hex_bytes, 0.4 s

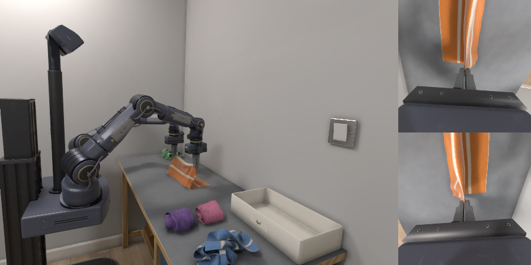R -4 349 1179, 3 100 1, 85 -3 52, 3. L -142 348 1399, 3 100 1, -85 3 -52, 2. Base. Camera 1231, 1 14 99, 100 -4 0

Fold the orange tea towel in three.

7FC92E9EB7A5804800F388036D19ED8497F8803F9A800800800
